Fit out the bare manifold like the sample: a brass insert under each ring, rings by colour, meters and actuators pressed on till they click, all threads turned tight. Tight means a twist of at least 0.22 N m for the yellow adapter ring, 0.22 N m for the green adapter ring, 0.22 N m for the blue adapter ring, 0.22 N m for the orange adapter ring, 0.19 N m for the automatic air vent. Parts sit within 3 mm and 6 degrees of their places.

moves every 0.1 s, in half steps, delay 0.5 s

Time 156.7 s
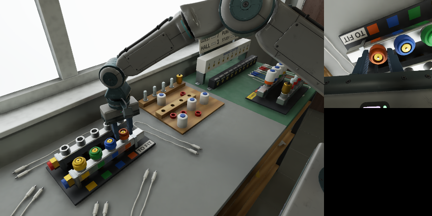C536 R469625384500600500410500457036e544523367

R503506500497614500500
R503506500498612499500
R504506498498612499500
R504506498498614499500
R504506498498614499500
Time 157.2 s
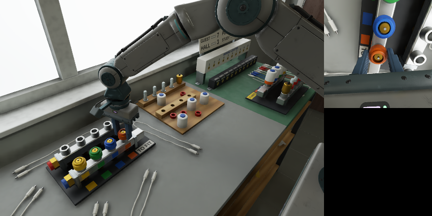C536 R469625384500600500423500564036e540520357

R504506495498612499500
R504506495498612499500
R504508495496612499500
R504508495496612499500
R504508495497614500500
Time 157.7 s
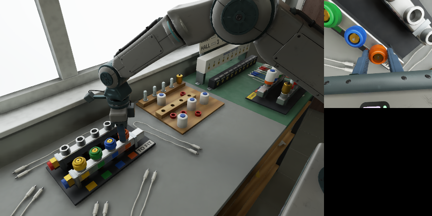C536 R469625384499600501505499600036e537520351

R504506495498614499500
R504506495497612498500e482516465
R504508495497612498500
R504508495498614499500
R504508495498614499504
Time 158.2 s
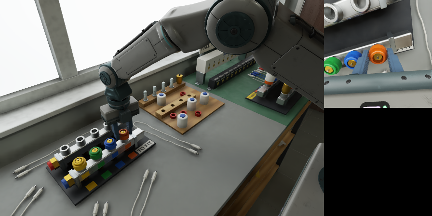C536 R469625385499600501588500548036e534521343

R504508495498612499500
R504508495498612499500
R504508495497612500500
R504508495497614500500
R504508495497614498500
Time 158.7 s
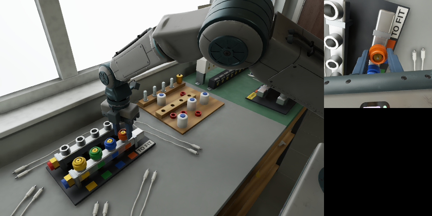C536 R469625385500600501586501449036e530524335

R504508495497612498500
R504508495497604498500e486528476
R504508495497568498500e490522484
hold
R502508494498506499500
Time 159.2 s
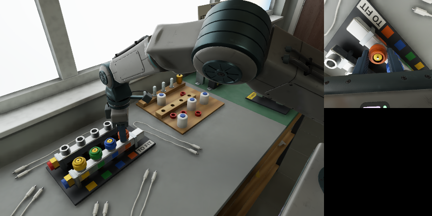C536 R469625385499600501490501400036e526529327

hold
hold
R504508495498500499510
R504508495498500499508
hold
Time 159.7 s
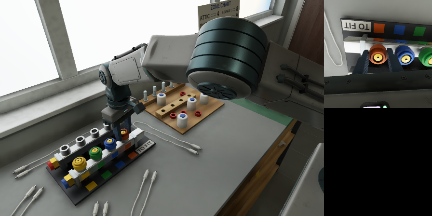C536 R469625385499600501444501417036e525532324

hold
R500498500497492500500
R500498500500454500500
R500500500500412500500
R500500500500392500500
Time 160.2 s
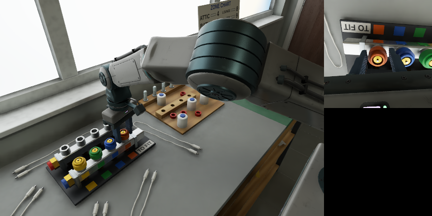C536 R470626384500600501444501417044e524533324

R499498502499388502500
R500498500500386500500
R500498500502386501500
R500500500502386501500
R500498503499388502500e511486524
